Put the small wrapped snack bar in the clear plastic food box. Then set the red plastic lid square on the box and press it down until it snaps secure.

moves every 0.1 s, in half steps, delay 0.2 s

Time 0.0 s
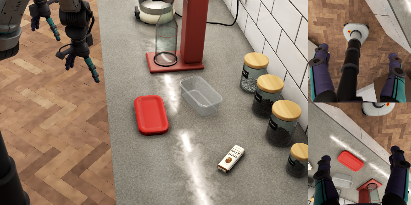C541 R458655465500600500419500559083t500450596i508549597m492549597e449566436 L424654513500600500581500441083t500550596i508451597m492451597e377602541

hold
R500502500 L500502500
R500510500e500510500 L500510500e500510500
R500520500e499522498 L500520500e500522500
R500530500e499532496 L499530498e500532500
R500538500e500538500 L499538498e500538500
R498546501e502542506 L498546501e500544500
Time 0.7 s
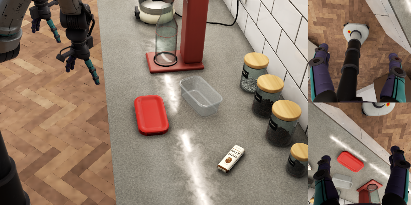C541 R458659465500600500419500559083t500450596i508549597m492549597e449570436 L424657513500600500581500441083t500550596i508451597m492451597e377606541

R498550501e503544512 L498550501e501546502
R500548500e503542510 L500548500e500546500
R499544498e501542504 L500544500e502542499
R499542498e500542500 L500542500e500542500
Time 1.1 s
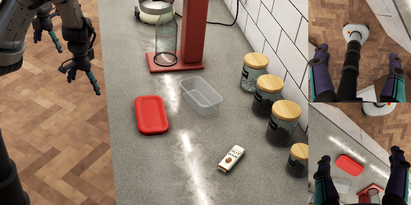C541 R457668465500600500419500559083t500450596i508549597m492549597e450577437 L424666513500600500581500441083t500550596i508451597m492451597e377613541

R500542500e500542500 L500542500e500542500
R500538500e499542496 L500538500e500540500
R500540500e499542498 L500540500e500540500
R498542501e501542502 L499542498e500542500
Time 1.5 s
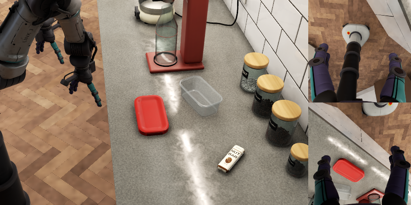C541 R458677465500600500419500559083t500450596i508549597m492549597e450586438 L424675513500600500581500441083t500550596i508451597m492451597e377623541

R500540500e500542500 L499540498e500542500
R500538500e499540496 L498538501e498540501
R500540500e499542498 L498540501e498540501
R498542501e500542500 L500542500e500542500
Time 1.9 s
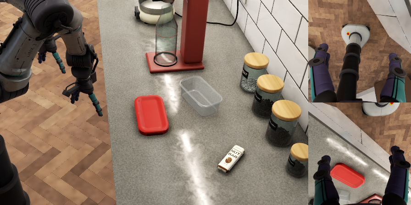C541 R458686465500600500419500559083t500450596i508549597m492549597e450595438 L424684512500600500581500441083t500550596i508451597m492451597e377632541

R500542500e500542500 L500542500e500544500
R499540498e499542498 L500540500e500542500
R499542498e500542500 L500542500e500542500
R500542500e501542502 L500542500e500542500
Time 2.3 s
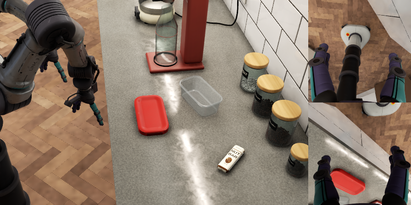C541 R458696465500600500419500559083t500450596i508549597m492549597e450607438 L424694513500600500581500441083t500550596i508451597m492451597e377643541

R500540500e500542500 L500540500e500542500
R500538500e499540498 L500538500e500540500
R498540501e500540500 L499538498e500540500
R498536501e499540496 L499536498e500538500
